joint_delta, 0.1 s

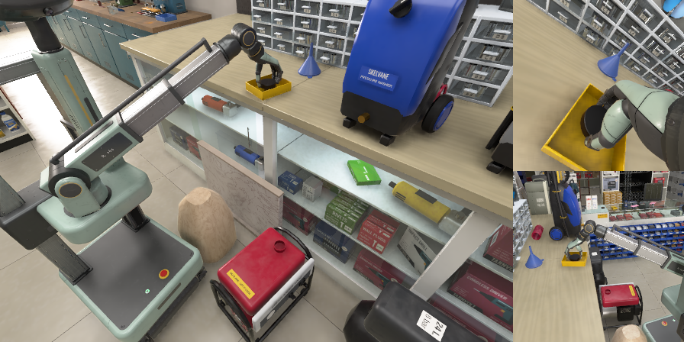R joints -64 114 172 185 4 -77 -6, 372 734 985, 0 0 -100, 34 94 0, 59, tips 16 10 124, 21 83 125, 4 84 126, -12 80 122. Torso joints 368. Camera 948 -162 1437, -44 60 -67, 83 56 -4

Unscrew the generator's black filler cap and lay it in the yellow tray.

R500495498498500505500485t500518498i499490499m500492499r500497499
